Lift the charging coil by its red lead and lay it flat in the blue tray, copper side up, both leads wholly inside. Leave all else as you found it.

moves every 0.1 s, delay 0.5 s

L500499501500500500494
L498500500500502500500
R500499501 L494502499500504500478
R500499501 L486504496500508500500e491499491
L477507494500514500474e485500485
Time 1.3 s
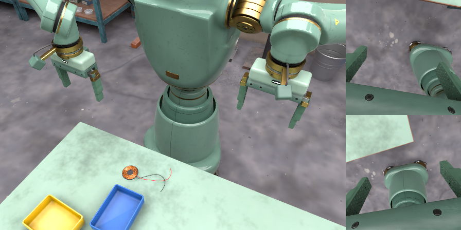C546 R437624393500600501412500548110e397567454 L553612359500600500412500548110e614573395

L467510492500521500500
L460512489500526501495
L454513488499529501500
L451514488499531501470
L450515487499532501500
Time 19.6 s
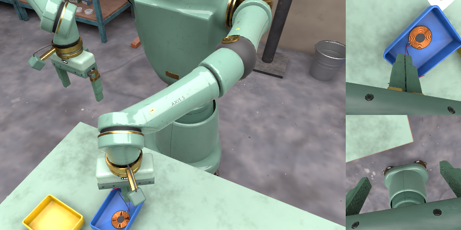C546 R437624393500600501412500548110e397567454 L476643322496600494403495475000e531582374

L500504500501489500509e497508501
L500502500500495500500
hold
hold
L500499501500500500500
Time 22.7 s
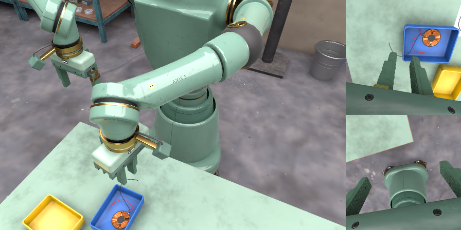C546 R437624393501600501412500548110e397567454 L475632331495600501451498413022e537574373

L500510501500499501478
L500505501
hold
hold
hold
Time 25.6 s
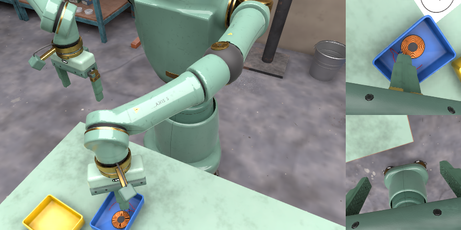C546 R437624393500600501412500548110e397567454 L472647318503598479401500485000e526587375

L500499500
hold
hold
hold
L501494502
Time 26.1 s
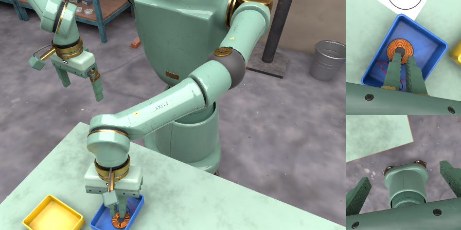C546 R437624393501600501412500548110e397567454 L469650317498596473400500509010e528589374

L501488504
L501478507e507483499
L501470511501499500515e508477500
L504464516505497500500
L507464520509496500514
L508466522512495499500
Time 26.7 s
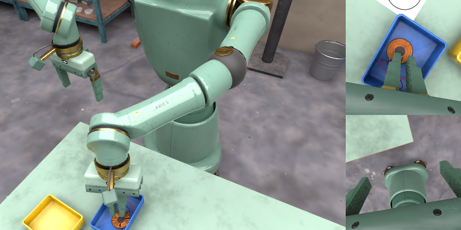C546 R437624393501600501412500548110e397567454 L469648317498596472400500509010e529587374

L508470522512494499500
L506478518510495499500
L504486512507497499500
hold
L501498502
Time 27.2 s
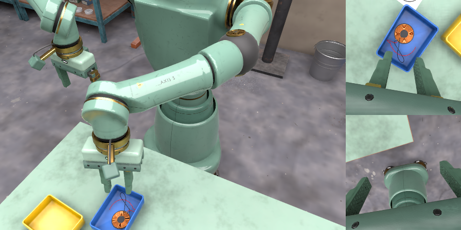C546 R437624393501600501412500548110e397567454 L471631325499598483400499503035e533576374

hold
hold
L500503499500500500465
L500509497501500500500
L499518493
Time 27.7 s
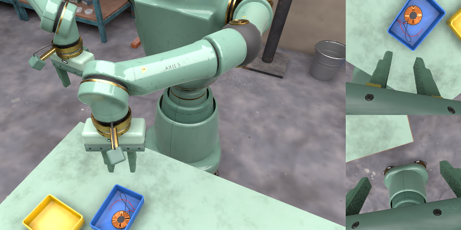C546 R437624393501600501412500548110e397567454 L473624331500600493400500498035e533573375

L499526490
L499531489501500501500
L500531489
L500528492
L501524495
L500519498
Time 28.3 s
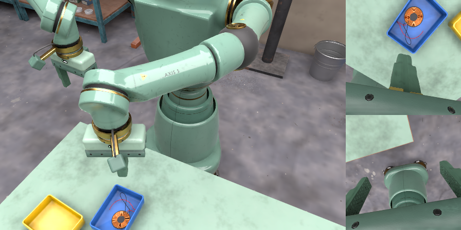C546 R437624393500600501412500548110e397567454 L473630328501600494400501498000e530578375

L500516499
L500513500
L500510500
L500505501
L501502501
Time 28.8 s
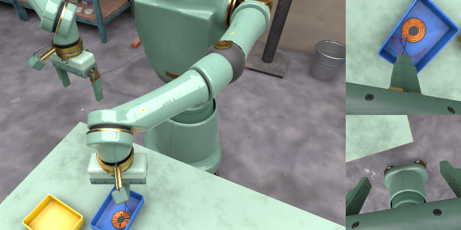C546 R437624393500600501412500548110e397567454 L473645324500600495400500498000e526587375

hold
L500499500
hold
hold
hold
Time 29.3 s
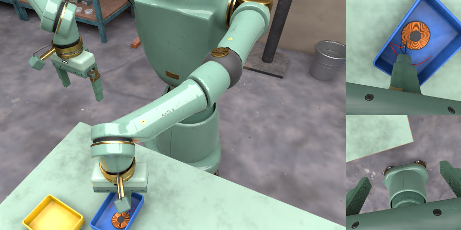C546 R437624393500600501412500548110e397567454 L473650324500600495400500498000e526590375

L501495501
L501488501
L500477501
L500468502500499500524
L499462507500496500500e502476501
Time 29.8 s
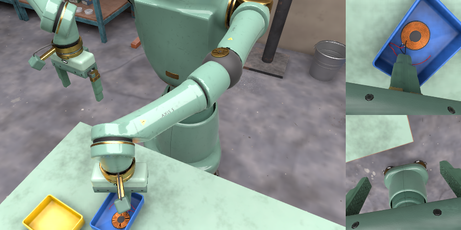C546 R437624393500600501412500548110e397567454 L473650324500600495400500498000e526590375

L498461512500492499525
L497463515500490499500
L496468515501490500500
L497476511501493500500
L499485507500495500500
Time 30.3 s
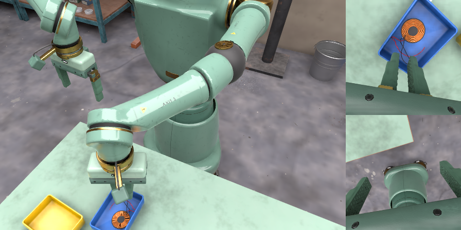C546 R437624393501600501412500548110e397567454 L473638325500600494400500496024e528582375

L500493504
hold
hold
hold
hold
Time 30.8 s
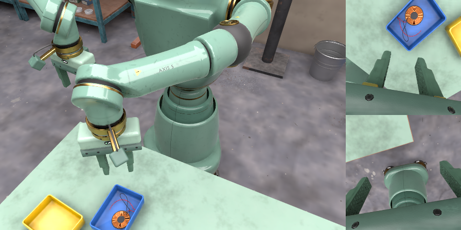C546 R437624393501600501412500548110e397567454 L471623331501600494402500481040e528573376

hold
hold
hold
hold
hold
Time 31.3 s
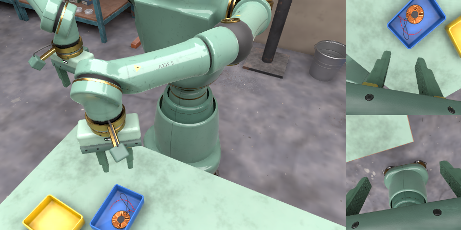C546 R437624393500600501412500548110e397567454 L471623331501600494402500481040e529573376

hold
hold
hold
hold
hold
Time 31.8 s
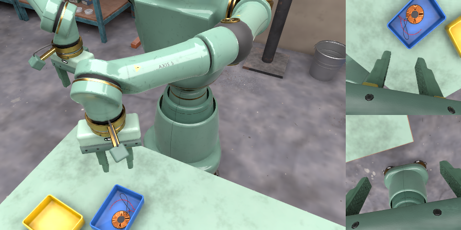C546 R437624393500600501412500548110e397567454 L471623331501600494402500481040e529573376

done
